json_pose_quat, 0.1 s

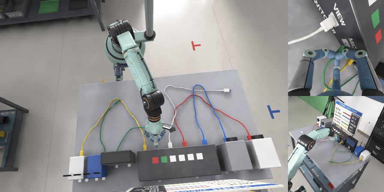R 714 173 38, 57 -2 -82, 39 -87 29, 1, tips 0 -9 133, 5 3 129, -8 7 134. Base. Camera 846 165 948, -39 -3 -92, 8 99 -7
{"arm": {"position": [0.714, 0.173, 0.038], "rotation": [0.085, 0.924, 0.236, 0.289], "gripper": 0.001, "thumb": [0.000, -0.009, 0.133], "index": [0.005, 0.003, 0.129], "middle": [-0.008, 0.007, 0.134]}, "base": [0.000, 0.000, 0.000]}

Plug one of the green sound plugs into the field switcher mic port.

{"arm": {"position": [0.713, 0.173, 0.038], "gripper": 0.000, "thumb": [0.000, 0.000, 0.127], "index": [-0.001, -0.001, 0.125], "middle": [0.003, -0.002, 0.124]}}
